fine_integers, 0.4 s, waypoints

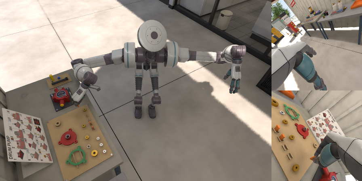R 558 -607 120, -8 -34 -94, 80 -59 14, 0, tips 21 47 152, 25 68 154, 9 55 79. L 508 569 258, 0 0 -100, -100 0 0, 119, tips 21 14 152, 30 -130 154, 6 -130 154. Base. Camera 1400 -159 1230, -66 1 -75, 2 100 0
55820,-60738,11954,25579,12551,-3282,0,2117,4699,15243,2470,6764,15435,889,5493,7887,50833,56916,25837,22205,-22208,21,11900,2138,1353,15193,2988,-12959,15360,576,-13010,15448,0,0,0

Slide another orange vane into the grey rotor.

48328,-68287,15048,21900,17507,-2503,0,2325,5962,14870,2647,5583,15004,889,5492,7872,50782,56847,25890,22215,-22217,2,11900,2139,1353,15193,2989,-12959,15360,577,-13009,15449,-9,-12,-5
